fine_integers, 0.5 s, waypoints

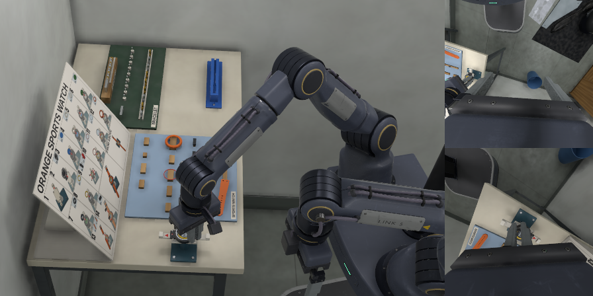R 542 -57 92, -1 0 -100, 93 36 -1, 8. L 400 199 321, 0 0 -100, 0 100 0, 110. Base. Camera 762 767 1384, -21 -63 -75, -97 25 6
54175,-5749,9216,-17757,-25864,104,795,39956,19851,32104,-1,-31397,-1,11000,0,0,0

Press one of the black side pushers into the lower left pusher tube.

54558,-4484,6851,-18675,-25264,8,527,39968,19772,32111,-6,-31399,-2,11000,4,3,10
